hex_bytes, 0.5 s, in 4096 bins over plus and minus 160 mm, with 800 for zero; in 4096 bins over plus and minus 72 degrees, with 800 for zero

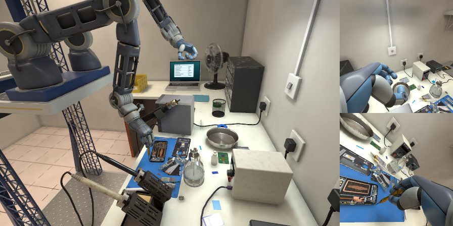R -118 419 553, 4 100 -3, 74 -5 -67, 0, tips 13 35 103, 20 50 105, 4 45 102, -9 32 49. L 71 127 786, -14 71 -69, -98 0 20, 13, tips 15 -21 90, 14 -58 91, 5 -37 62, -9 -34 55. Camera 516, -3 45 89, 100 6 0

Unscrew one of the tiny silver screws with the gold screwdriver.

82980F7FD7FA7B6DA7FFF8008008008008008008008008008008008007FA8027FA800800800D41800800800800800800800800800800800800
